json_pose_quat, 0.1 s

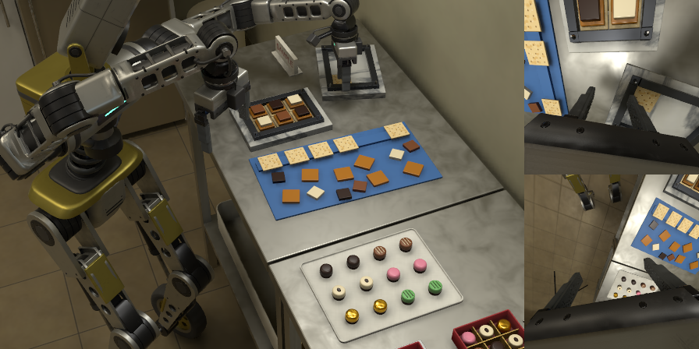R 403 22 315, 0 0 -100, 0 100 0, 110. L 348 564 72, 10 -11 -99, -66 73 -15, 58. Base. Camera 1203 -875 1329, -45 57 -69, 81 59 -4
{"right": {"position": [0.403, 0.022, 0.315], "rotation": [0.000, 0.000, 1.000, 0.000], "gripper": 0.110}, "left": {"position": [0.348, 0.564, 0.072], "rotation": [0.025, -0.358, 0.931, -0.071], "gripper": 0.058}, "base": [0.000, 0.000, 0.000]}

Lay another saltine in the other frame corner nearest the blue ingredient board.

{"left": {"position": [0.375, 0.525, 0.073], "rotation": [0.020, -0.381, 0.923, -0.055]}}
